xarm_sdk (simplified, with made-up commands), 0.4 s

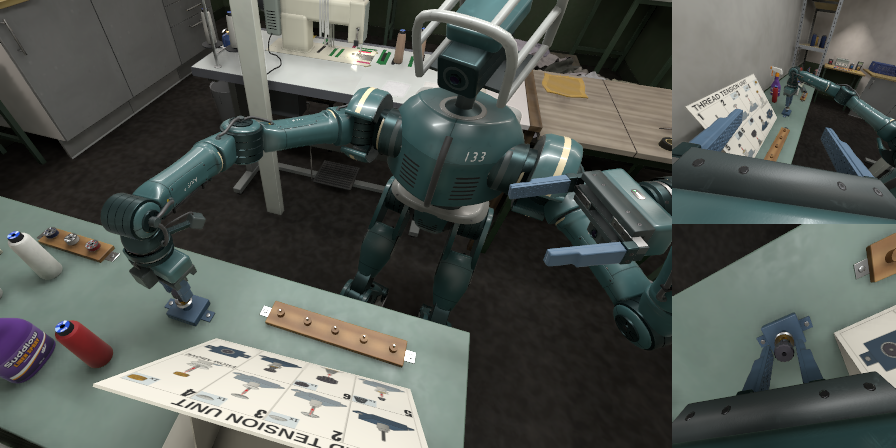R 600 -357 926, -1 0 -100, 1 100 0, 32. L 398 159 1199, 45 -87 -20, -89 -44 -7, 110. Base. Camera 776 64 1509, -60 -30 -74, -46 89 2
right.set_servo_cartesian([600.4, -357.0, 925.9, 179.9, -0.4, 179.2])
right.set_gripper_position(248)
left.set_servo_cartesian([397.7, 159.3, 1199.5, -160.0, -77.4, -83.4])
left.set_gripper_position(850)
base.move(0.0, 0.0, 0.0)

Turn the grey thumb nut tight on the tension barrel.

right.set_servo_cartesian([600.4, -357.0, 925.8, 179.9, -0.4, 178.8])
right.set_gripper_position(171)
base.move(-0.1, 0.0, 0.0)
